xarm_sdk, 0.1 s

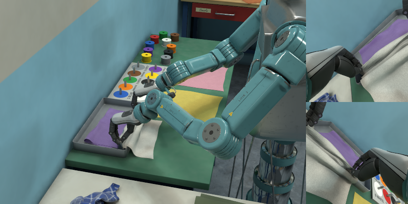R 519 -60 50, 18 -1 -98, 98 -4 18, 0, tips 18 40 122, 21 55 123, 4 46 125. L 547 140 52, 17 -1 -99, -98 5 -17, 0, tips 17 -41 123, 21 -54 125, 5 -47 125. Base. Camera 229 1361 917, 15 -86 -49, -98 -18 2
right.set_servo_cartesian([519.1, -60.1, 50.3, 169.8, 0.3, 87.4])
right.set_gripper_position(0)
right.move_thumb(17.6, 39.6, 121.6)
right.move_index(20.8, 54.6, 122.7)
right.move_middle(4.0, 45.7, 124.5)
left.set_servo_cartesian([547.3, 139.5, 51.6, -170.2, 0.1, -92.9])
left.set_gripper_position(0)
left.move_thumb(16.5, -41.4, 122.9)
left.move_index(20.6, -53.8, 125.3)
left.move_middle(5.2, -47.0, 125.3)
base.move(0.0, 0.0, 0.0)

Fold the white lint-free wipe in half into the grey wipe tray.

right.set_servo_cartesian([519.1, -60.3, 50.4, 169.8, 0.3, 87.3])
right.move_thumb(16.6, 42.6, 120.6)
right.move_index(20.8, 54.6, 123.7)
right.move_middle(4.0, 46.7, 123.5)
left.set_servo_cartesian([547.3, 139.5, 51.8, -170.2, 0.1, -93.0])
left.move_thumb(16.5, -51.4, 118.9)
left.move_index(20.6, -45.8, 121.3)
left.move_middle(4.2, -46.0, 123.3)
base.move(0.0, -0.2, 0.0)
